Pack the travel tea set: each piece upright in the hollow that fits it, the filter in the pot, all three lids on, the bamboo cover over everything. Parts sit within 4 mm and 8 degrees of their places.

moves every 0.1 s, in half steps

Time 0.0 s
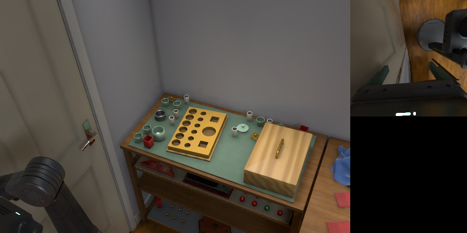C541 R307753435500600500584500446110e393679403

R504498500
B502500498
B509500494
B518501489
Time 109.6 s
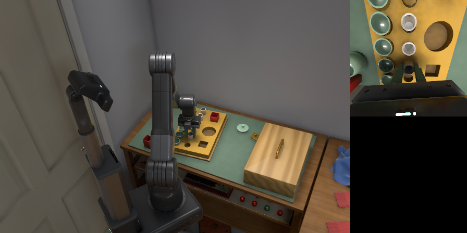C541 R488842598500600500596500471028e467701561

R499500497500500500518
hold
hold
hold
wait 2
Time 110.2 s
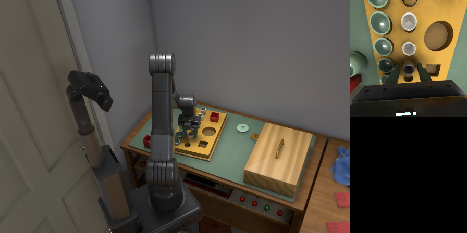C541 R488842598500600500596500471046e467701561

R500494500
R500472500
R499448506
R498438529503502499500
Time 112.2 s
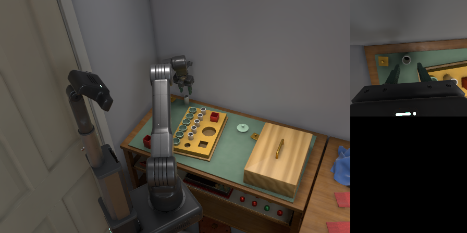C541 R486833681508599515588500453046e462737590

R498526512
R499514502
R501508498
hold
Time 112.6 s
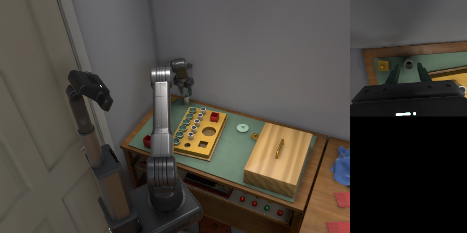C541 R486838683509598515588500452046e461741592

R499500497
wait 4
R499496497
hold
hold
hold
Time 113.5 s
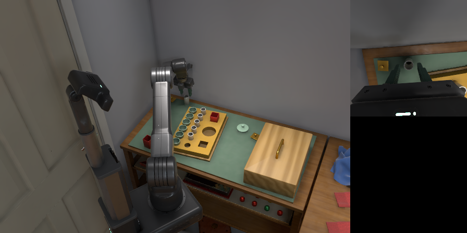C541 R486838683509598516588500452046e461740592

R499516497
R499536497
R499536497
R499522497
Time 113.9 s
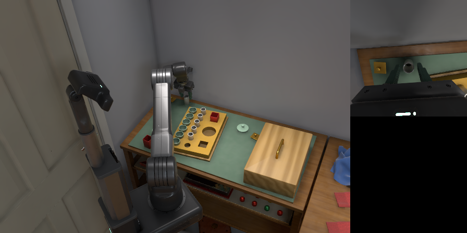C541 R486845683509598515588500452046e461744593

hold
R499500497
R499498497
hold
R499498497500502500476
hold
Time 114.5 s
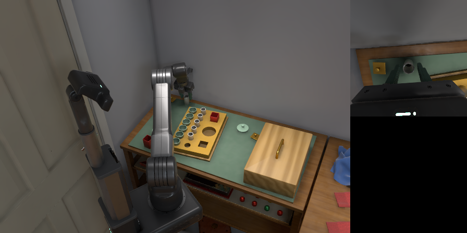C541 R486845683509598515588500452046e461744594

hold
hold
hold
hold
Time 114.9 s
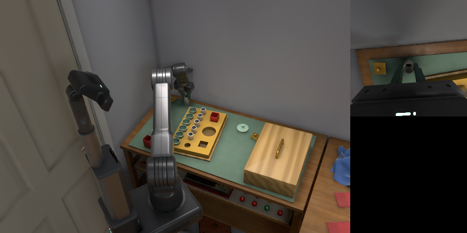C541 R485845683509598515588500452028e461744594

R499492497
R499470497502500501493
R500442496
R499416481500500500504
